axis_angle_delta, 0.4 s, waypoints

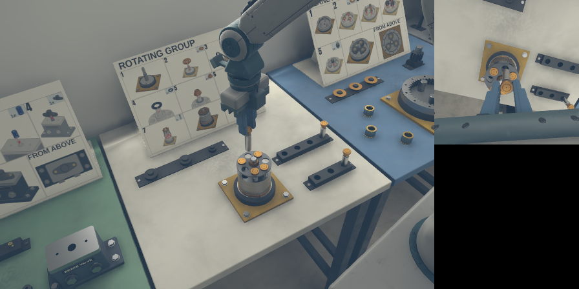R 526 86 209, -1 -1 -100, 15 -99 0, 20. Camera 52 473 746, 61 -38 -69, -60 -79 -10

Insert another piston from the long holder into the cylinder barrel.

position: 0.0 0.4 -1.1; rotation: 0.96 -0.21 -0.18 0.2; gripper: 0.0
